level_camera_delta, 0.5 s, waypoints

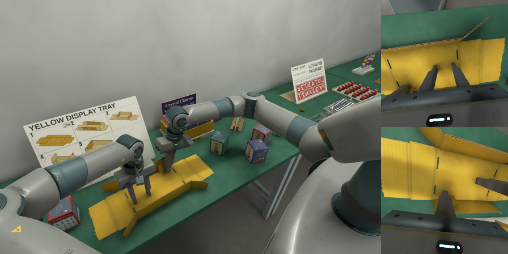R -100 680 581, -20 97 -14, -80 -24 -56, 0. L -188 688 452, 0 100 0, -81 0 -58, 46. Base. Camera 1503, 0 61 79, 100 0 0

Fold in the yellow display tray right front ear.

R580460520500500500500 L500512500500499500500 B500500500
